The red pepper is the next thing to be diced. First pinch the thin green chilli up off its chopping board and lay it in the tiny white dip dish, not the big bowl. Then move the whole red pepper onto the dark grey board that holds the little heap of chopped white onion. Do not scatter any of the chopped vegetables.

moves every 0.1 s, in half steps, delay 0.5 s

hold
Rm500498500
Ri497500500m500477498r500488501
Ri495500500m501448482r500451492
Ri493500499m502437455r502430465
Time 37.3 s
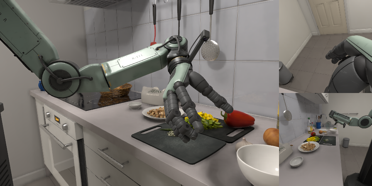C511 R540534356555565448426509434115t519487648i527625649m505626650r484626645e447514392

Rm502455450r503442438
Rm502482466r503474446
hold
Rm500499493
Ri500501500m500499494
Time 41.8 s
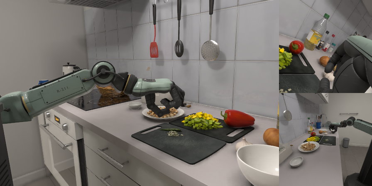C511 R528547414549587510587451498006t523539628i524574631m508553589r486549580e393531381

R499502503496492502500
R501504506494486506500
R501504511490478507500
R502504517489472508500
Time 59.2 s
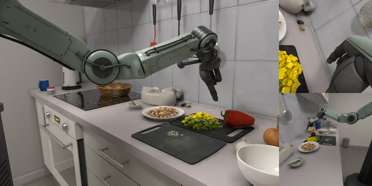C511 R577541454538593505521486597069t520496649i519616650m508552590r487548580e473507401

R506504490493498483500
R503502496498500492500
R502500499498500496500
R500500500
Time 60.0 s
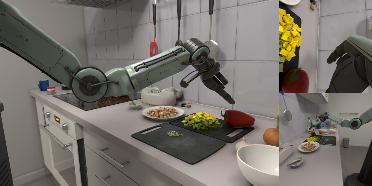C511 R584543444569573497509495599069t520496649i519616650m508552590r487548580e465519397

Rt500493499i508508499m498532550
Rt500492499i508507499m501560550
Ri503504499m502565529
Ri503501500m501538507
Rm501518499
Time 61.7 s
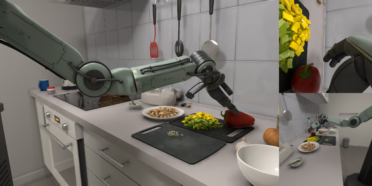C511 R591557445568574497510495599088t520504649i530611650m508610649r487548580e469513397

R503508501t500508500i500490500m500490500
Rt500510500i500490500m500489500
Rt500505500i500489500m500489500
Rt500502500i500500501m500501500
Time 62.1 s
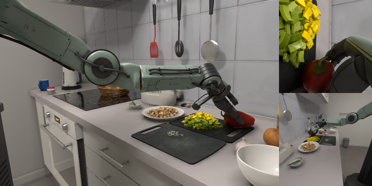C511 R595564444568573497511495599078t520509649i530606650m508606650r487549579e474507398

Rt500508499i500501500m500500499r500500497
Rt500514499i500499500m500499499r500500496
R500498500t500511499i500496499m500496499
R500488500t500512499i499491499m500492499r500500497
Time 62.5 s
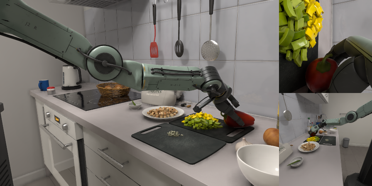C511 R596566444568573497511495599061t520515649i530595650m508595650r487549580e476504398

R500474500499500498500m500491499r500500497
R498454496r500500497
R493440495t500512499m500494499r500501497
R479448486500502500500r500501497
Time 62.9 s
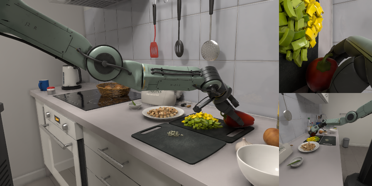C511 R596566444568573497511495599059t520518649i531596650m508596650r487549577e476504398

R462468477
R455478472t501512498r500501497
R448482467
R437488459
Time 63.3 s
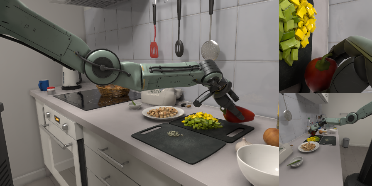C511 R596559444568573496511495599056t520518649i530594650m508592650r487549573e474507398

R429496452t501511499i500493499r500501498
R419498448
R413502445
R412506443
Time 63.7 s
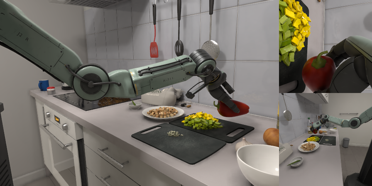C511 R588551439568573496511495599055t520519649i530594650m508592649r487550569e466517395

R413510445
R413516445
R417520447
R428526455498502501500
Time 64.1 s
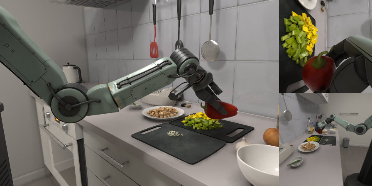C511 R571550428569573496511495599055t520519649i531593650m508592649r486551567e453530389

R441528464
R461524474
R477518483
R490510494
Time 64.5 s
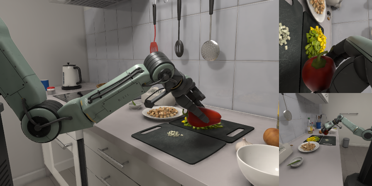C511 R551552416569573496511495599055t520519649i531593650m508592649r486551567e435541383

hold
hold
R499500498
R499504498
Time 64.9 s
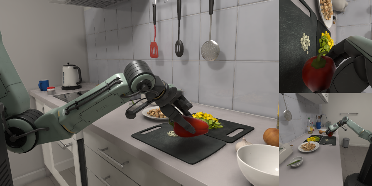C511 R540558409569573495512495599055t520519649i531593650m509592649r486551567e422547380

R496508497
R496508497
R496508497501500502500
R497510499
R497510499
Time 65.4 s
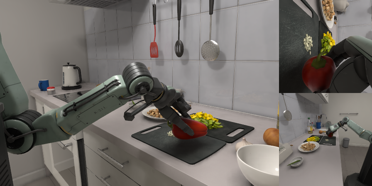C511 R539559408568573495512495599055t520519649i531593650m509592649r486551567e420547380

R497508499
R496508497
R497508499
R497508499
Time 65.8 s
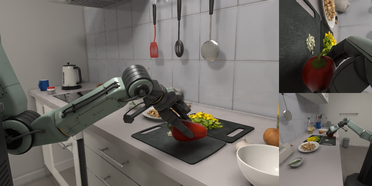C511 R538560408568573495512495599055t520519649i531593650m509592649r486551567e420547380

R497508499t502512498m499496499
R499510498
R500510500
R500498500
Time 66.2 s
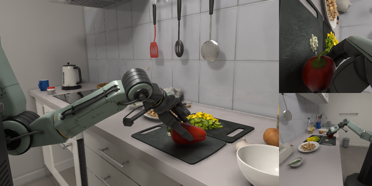C511 R538563408568573495512495599055t520519649i531593650m509592649r486551567e419548380

hold
R500500500
hold
hold
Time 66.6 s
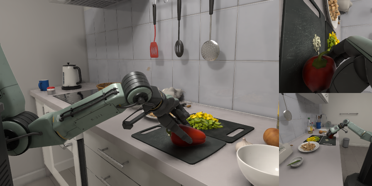C511 R538565407568573495512495599054t520520648i531594650m508592649r486551567e418548380

hold
Rt501509499m500497499
Rt500504500i500497500m500499500
Rt500499500i500501500m500501500
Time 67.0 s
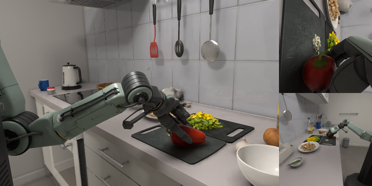C511 R538565407568573495512495599054t521520648i531594650m508592649r486551567e418548380

hold
Ri500501500m500501500
Rt501500500m500501500
Rt500498500i500502500m500502500
Rt500494500i500506500m500507500r500499502
Rt500490500i499510500m500509500r500499506
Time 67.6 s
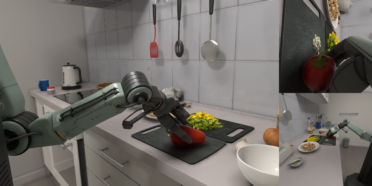C511 R538564407568573495512495599057t520518648i531595650m508593649r486551567e418548380

Rt499493500i500506500r500499508
Ri500502500r500499507
Rr500499506
Rr500499504
Rr500499503
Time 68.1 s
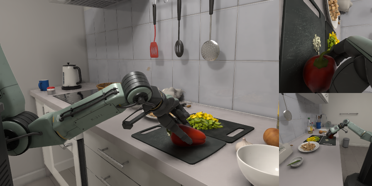C511 R538565407568573495512495599067t520514648i531600650m508599649r487551568e418548380

hold
hold
R496492500t500498500i500502500m500503500
R491482500t500496500i500504500m500504500
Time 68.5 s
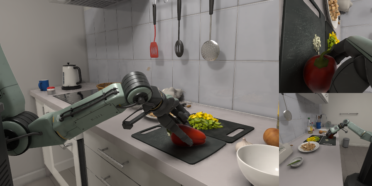C511 R538565407568573495512495599077t519508648i531604650m508603649r487549578e418548380

R487468500i500503500
R483454502
R480438502
R482428501
R487428500
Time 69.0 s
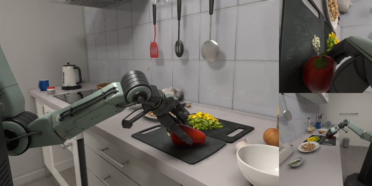C511 R537563407568573495512495599079t519507648i531605650m508605649r487548580e418548380

R491436500
R493454499
R496470500
R498486501
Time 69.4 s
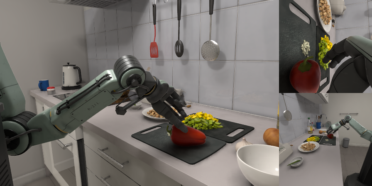C511 R533552408568573495512495599084t519504648i531607650m508607649r487548580e418548380

R500496500
hold
hold
hold
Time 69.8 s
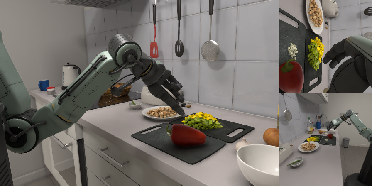C511 R531540408568573495512495599084t519504648i531607650m508607649r487548580e423546380

hold
hold
hold
hold
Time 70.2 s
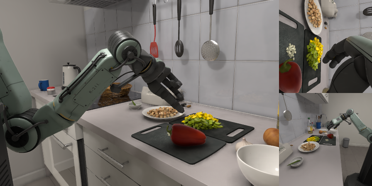C511 R531539408568573495512495599084t519504648i531607650m508607649r487548580e424546380

hold
hold
hold
hold
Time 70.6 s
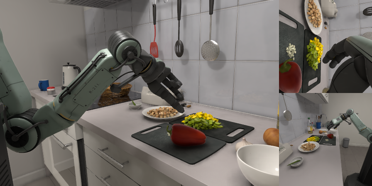C511 R531539408568573495512495599084t519504648i531607650m508607649r487548580e424546380

done
